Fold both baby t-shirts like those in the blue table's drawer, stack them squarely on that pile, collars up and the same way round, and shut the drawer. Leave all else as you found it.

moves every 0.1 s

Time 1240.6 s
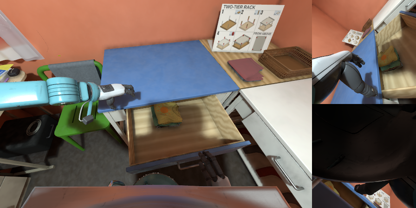C554 R543614265477541588489409539043t515518624i521576626m504576626e562570163 L463599327508597524421521443084t515503624i521404625m504404625e376539273 E500555

R507527467506505503500e514505504 L491495502498494499500t500508500i500493500m501492500
R502538486503503502500e516524515 L491496502498494499500t500509499i500492499m500490500
R499544497502502501500e517533522 L491497503498494498500i500494499m500493500
R498545498e515533524 L492496503498494498500
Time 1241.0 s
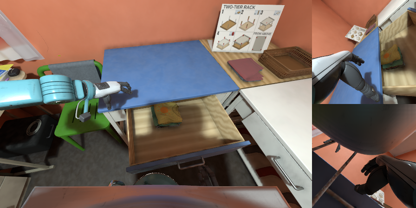C554 R544629258481535592493406534043t515518624i521576626m504576626e568576168 L459598328508597522427521435096t515511623i521396625m504394626e375538270 E500555

R498544497501501500500e512532526 L492496503499495499500
R499541497501501500500e509530527 L492496502499495499500
R500526499e505519518 L495497502
R500510500e502507507
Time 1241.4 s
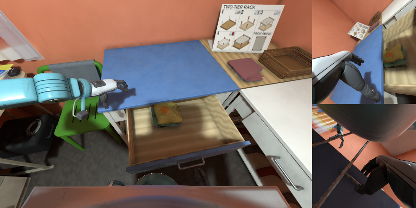C554 R543642257482534592494406533043t515518624i521576626m504576626e571587177 L457596329508597521431521431096t515512623i522395624m504394626e373538268 E500555

Re501500501
hold
hold
hold
R500500500
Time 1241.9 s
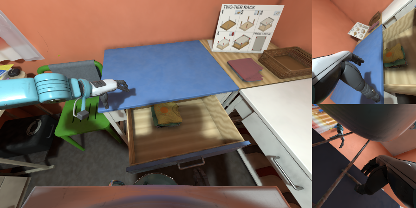C554 R543643258482534592493406534043t515518624i521576626m504576626e572588178 L457597329508597521431521431096t515512623i522395624m504394626e373538268 E500555

R501501500
hold
L500501500
hold
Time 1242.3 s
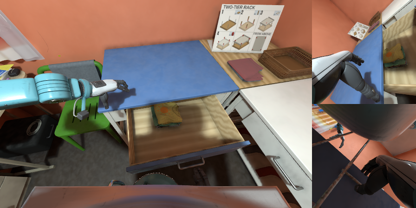C554 R543643258482534592493406534043t515518624i521576626m504576626e572588178 L457597329508597521431521431096t515512623i522395624m504394626e373538268 E500555

hold
hold
R498502507500501500500e504504505
R497504515e507509510
R497505519
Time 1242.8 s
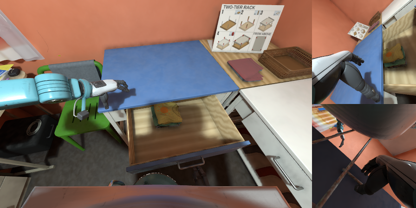C554 R543644261482534592494406534043t515518624i521576626m504576626e573589180 L457597329508597521431521431096t515512623i522395624m504394626e373538268 E500555

R497505519
R496505518
R496505517
R497503511
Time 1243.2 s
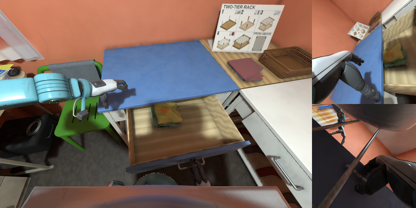C554 R541645268482534592494406533043t515518624i521576626m504576626e572593184 L457596329508597521431521431096t515512623i522395624m504394626e373538268 E500555

R499501504
hold
Rt500504500i500496500m500496500
Rt500506500i500494500m500494500
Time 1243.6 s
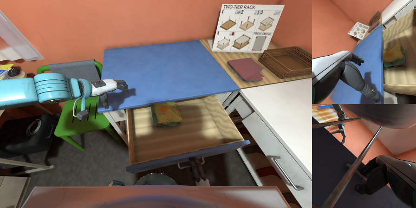C554 R541646269482534592494406534039t515520624i521574626m504573626e572593184 L457596329508597521431521431096t515512623i522395624m504394626e373538268 E500555

Ri500494500m500494500
Rt500505500i500494500m500494500
Rt500504500i500494500m500494500
Rt500504500i500494500m500494500
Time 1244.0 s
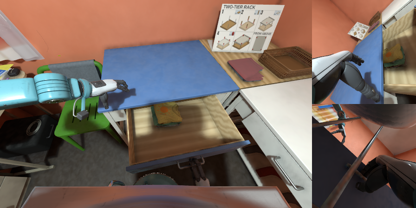C554 R541646269482534592494406534025t515526625i521566626m504566626e572593184 L457596329508597521431521431096t515512623i522395624m504394626e373538268 E500555

Rt500504500i500494500m500494500
Rt500505500i500494500m500494500
Rt500505500i500493500m500494500
Rt500505500i500493500m500494500
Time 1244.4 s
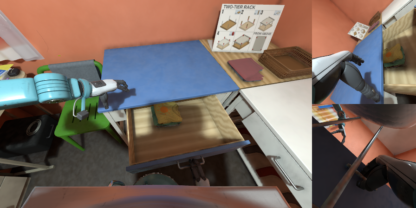C554 R541646269482534592494406534012t515531625i521558626m504558626e572593184 L457596329508597521431521431096t515512623i522395624m504394626e373538268 E500555

Rt500505500i500493500m500494500
Rt500505500i500493499m500494499
Rt500505500m500495499
Rt500505500
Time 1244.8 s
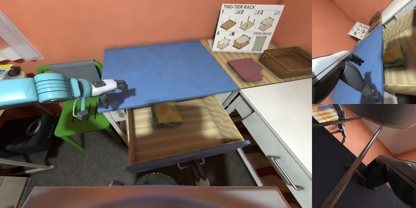C554 R541646269482534592494406534000t515537625i521551626m504551625e572593184 L457596329508597521431521431096t515512623i522395624m504394626e373538268 E500555

Rt500505500i500499500
Rt500506497i500496498m500499499
Rt502519492i499487494m500495497
R500500500t503530485i498479489m501491495
Rt504532484i497479489m501491495
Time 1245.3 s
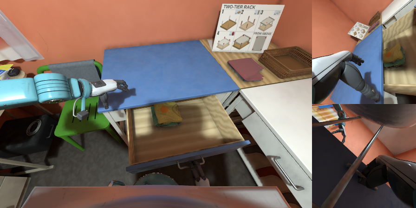C554 R541646269482534592494406534000t515541623i522549625m504547623e572594185 L457596328508597521431521431096t515512623i522395624m504394626e373538268 E500555

Rt504530484
hold
Rt504529485
Ri497479489
R500498500
R499498502e504500502
R499499504e506501505
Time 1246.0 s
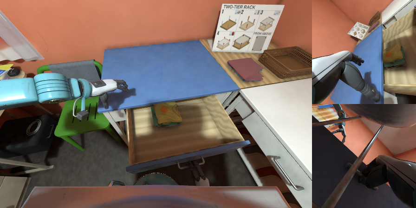C554 R541646269482534592494406534000t515541623i521549625m505546623e572594185 L457596329508597521431521431096t515512623i522395624m504394626e373538268 E500555

R499499506t504530485e507502505
R498498509 L500500500
R497498513t505530484
R497498516t505530484
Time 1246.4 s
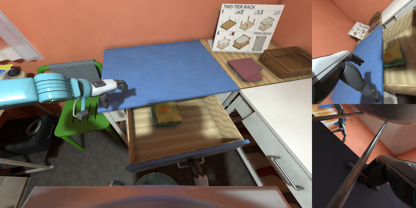C554 R540646273482534592494406534000t515542623i521547624m505546622e574595187 L457596329508597521430521431096t515512623i522395624m504394626e373538268 E500555

R497498517
R496498519
R495498524
R495498528
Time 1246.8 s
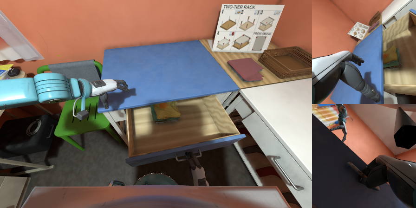C554 R539646280482534592494406533000t515542623i521548624m505546622e573598191 L457596329508597521431521431096t515512623i522395624m504394626e373538268 E500555

R494498529
R494498529
R494498528
R494498528
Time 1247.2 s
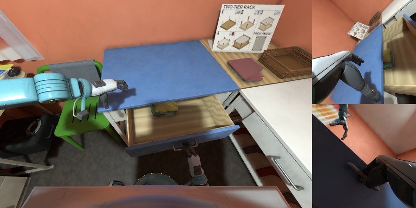C554 R537646292482534592494406533000t515542623i521547624m505546622e571602197 L457596329508597521431521431096t515512623i522395624m504394626e373538268 E500555

R494498528
R495498529
R495498529
R494498528
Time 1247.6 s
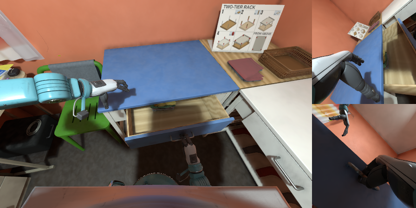C554 R534646304482534592494406533000t515542623i521547624m505546622e568605205 L457596329508597521431521431096t515512623i522395624m504394626e373538268 E500555

R494498528
R494498528
R494498528
R494498528
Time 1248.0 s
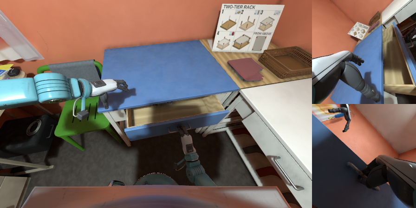C554 R532646315482534592494406533000t515542623i521547624m505546622e566608213 L457596329508597521431521431096t515512623i522395624m504394626e373538268 E500555

R494498528
R494498528
R494498528
R495498525
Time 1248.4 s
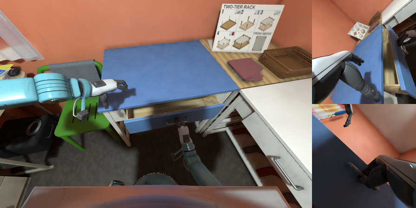C554 R530646327482534592494406533000t515542623i521547624m505546622e563610223 L457596328508597521431521431096t515512623i522395624m504394626e373538268 E500555

R496498522
R496498519
R496498518
R496498516
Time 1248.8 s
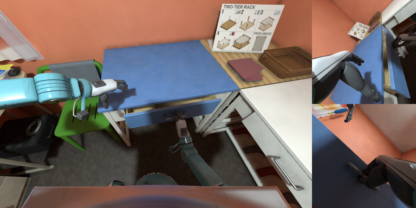C554 R528646335482534592494406533000t515542623i521547624m505546622e561610231 L457596328508597521431521431096t515512623i522395624m504394626e373538268 E500555

R497498512
R498498509
R498498508
R498498507
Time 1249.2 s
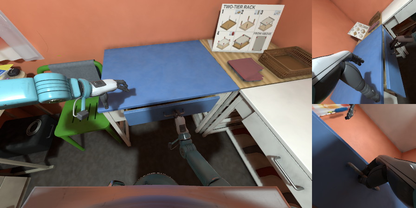C554 R528646339482534592494406533000t515542623i521547624m505545622e560610235 L457596328508597521431521431096t515512623i522395624m504394626e373538268 E500555

R499498504
hold
hold
hold
R499498502
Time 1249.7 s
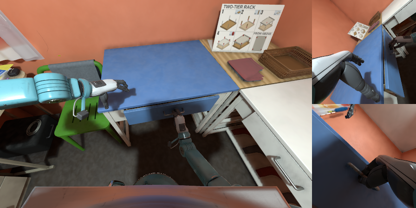C554 R527646340482534592494406533000t515542623i521547624m505545622e559610236 L457596328508597521431521431096t515512623i522395624m504394626e373538268 E500555

R499498504
R499498505
R499498505
hold
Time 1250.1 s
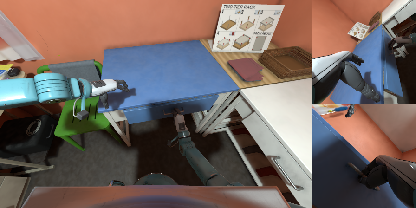C554 R527646342482534592494406533000t515542623i521547624m505545622e559610237 L457596328508597521431521431096t515512623i522395624m504394626e373538268 E500555

hold
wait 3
R499498501
R499498502
R499498503
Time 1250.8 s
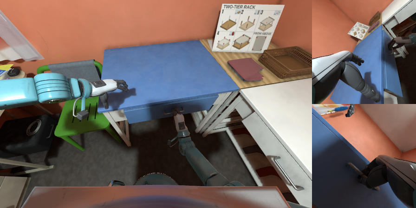C554 R527646342482534592494406533000t515542623i521547624m505545622e559610238 L457596328508597521431521431096t515512623i522395624m504394626e373538268 E500555

R499498503
hold
hold
hold
R499498503
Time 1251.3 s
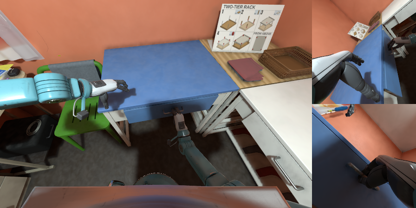C554 R527646343482534592494406533000t515542623i521547624m505545622e559610239 L457596328508597521431521431096t515512623i522395624m504394626e373538268 E500555

R499498505
R499498505
R499498505
hold
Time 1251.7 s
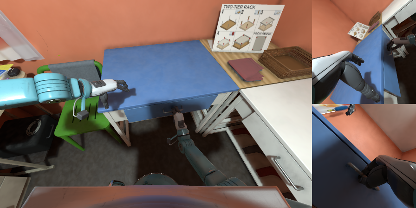C554 R526646345482534592494406533000t515542623i521547624m505545622e558610241 L457596328508597521431521431096t515512623i522395624m504394626e373538268 E500555

hold
hold
R499498501
R499498502
R499498503
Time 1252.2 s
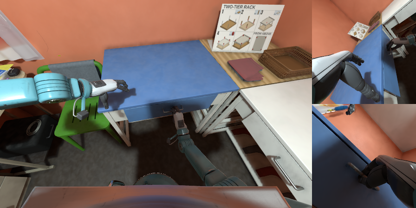C554 R526646345482534592494406533000t514542623i521547624m505545622e558610241 L457596328508597521431521431096t515512623i522395624m504394626e373538268 E500555

R499498503
hold
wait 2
R500498501
R499498502
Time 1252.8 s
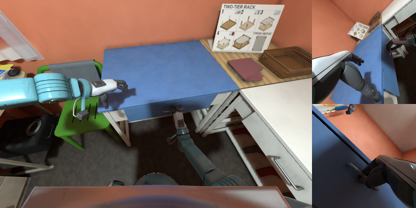C554 R526646346482534592494406533000t514542623i521547624m505545622e558609242 L457596328508597521431521431096t515512623i522395624m504394626e373538268 E500555

R499498503
hold
hold
R500498499
R501498496t505529485i497481490
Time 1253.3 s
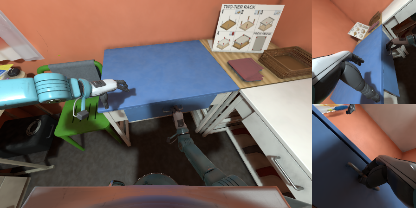C554 R526646346482534592494406533000t514542623i521547624m505545622e558609242 L457596328508597521431521431096t515512623i522395624m504394626e373538268 E500555

R501498496t504521490i498489494m499499499
Rt502508497i499499498m499504501
R500498496t501493501i500511501m499513503
Rt501497501i500508501m500510503
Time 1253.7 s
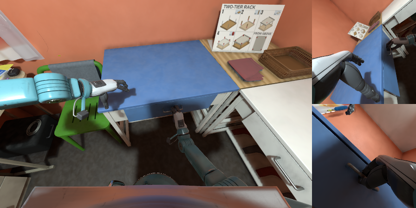C554 R526645345482533593494406533000t514538624i521550624m504550623e558610241 L457596328508597521431521431096t515512623i522395624m504394626e373538268 E500555

R501500496t501493501i500511501m500511502
Rt501497501i500505501m500504501
R501502497t500492499i500508500m500508500
R501502497t500489499i500511500m500511500
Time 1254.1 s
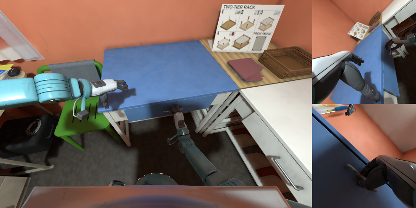C554 R526645344482534592494406533015t515531625i521561625m504561625e558610240 L457596329508597521431521431096t515512623i522395624m504394626e373538268 E500555

R501501496t500487500i500515500m500515500
R501500495
R502498488t500495500
R504497479
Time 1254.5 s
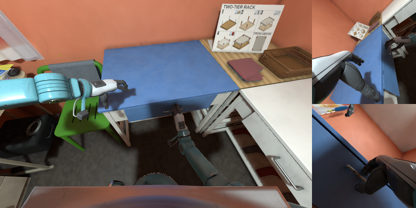C554 R527645342482534592494406534042t515519625i521575625m504575625e559610236 L457596329508597521431521431096t515512623i522395624m504394626e373538268 E500555

R505496474
R506496474
R506496474 L500500500
R505495475500499500500t500497500i500502500m500502500
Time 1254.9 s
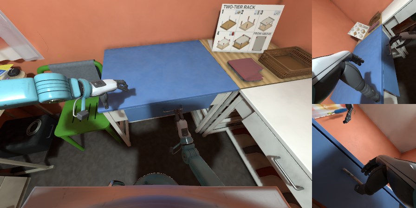C554 R529643331482535592494406534043t515518624i521576625m504576625e563610225 L457596329508597521431521431096t515512623i522395624m504394626e373538268 E500555

R505488480496496499500t500492500i500508500m500508500
R506481485492494498500t500490500i500510500m500510500
R506477487490492497500i500507500
R505476488490492497500
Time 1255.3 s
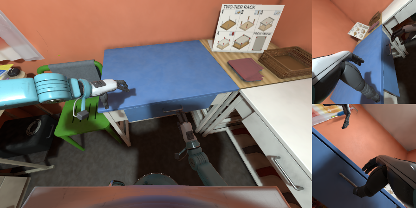C554 R531637324477544587488410542061t515509624i521585626m504585625e571607213 L457596329508597521431521431096t515512623i522395624m504394626e373538268 E500555

R505476488490492497500
R506476488489492497500t500498500i500502500m500501500
R506476491489491495500t500493500i500507500m500507500
R505475494488490494500t500488500i500512500m500512500
